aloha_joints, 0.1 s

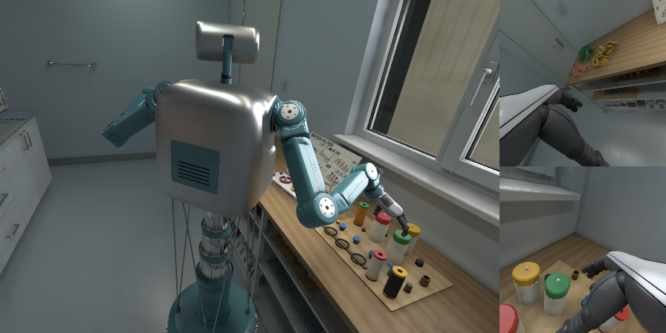R joints -37 26 49 123 6 -90 110, 150 -645 186, 35 -23 -91, -59 -80 -2, 96, tips 15 -12 123, 23 105 124, 6 106 126. L joints -22 47 46 125 62 -83 1, 328 481 282, 0 0 -100, -100 0 0, 96, tips 15 12 123, 21 -106 124, 4 -106 125. Torso joints 428. Base. Camera -785 -418 741, 85 31 -43, 38 -92 8
[-0.381, 0.824, 0.801, 2.174, 1.077, -1.453, 0.014, 1.00, 0.015, 0.012, 0.123, 0.021, -0.106, 0.124, 0.004, -0.106, 0.125, -0.654, 0.448, 0.858, 2.141, 0.096, -1.579, 1.914, 1.00, 0.015, -0.012, 0.123, 0.023, 0.105, 0.124, 0.006, 0.106, 0.126, 0.428, 0.000, 0.000, 0.000]

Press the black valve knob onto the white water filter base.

[-0.380, 0.825, 0.799, 2.171, 1.077, -1.453, 0.014, 1.00, 0.015, 0.012, 0.123, 0.021, -0.106, 0.124, 0.004, -0.106, 0.125, -0.653, 0.449, 0.856, 2.141, 0.095, -1.581, 1.914, 1.00, 0.015, -0.012, 0.123, 0.024, 0.106, 0.124, 0.006, 0.105, 0.125, 0.428, -0.038, -0.038, -0.001]
